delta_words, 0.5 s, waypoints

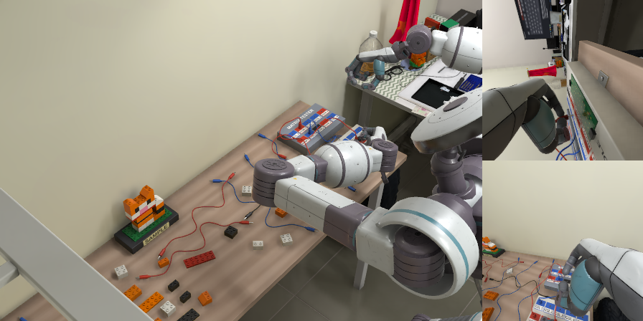R 385 1287 1745, -38 82 -43, -75 0 66, 6, tips 24 39 133, 26 77 135, 9 54 92. L 391 1484 1701, -62 48 62, -67 10 -74, 0, tips 26 -45 133, 27 -69 136, 9 -56 79. Camera 1560, -1 68 73, 100 1 0

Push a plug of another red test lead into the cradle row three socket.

R right 0 close 1t499500500i500500500m500501500 L left 6 down 5 near 1 tipaway 1 tipleft 2 open 1t501496498i501504498m500500499
